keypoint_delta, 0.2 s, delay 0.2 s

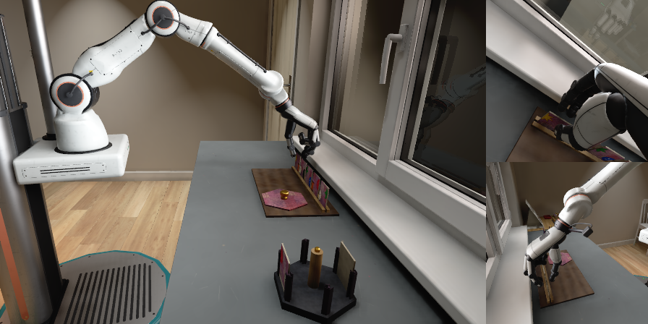R 232 332 1124, 0 100 -1, 100 0 8, 24, tips 21 44 177, 34 89 178, 9 90 178, -14 57 94, -31 56 85. Base. Camera 1145, 1 32 95, 100 -2 0

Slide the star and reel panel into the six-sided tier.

R499512500511501502491501500t501508498i499496499m500497499r500501497l500500498 B500500500
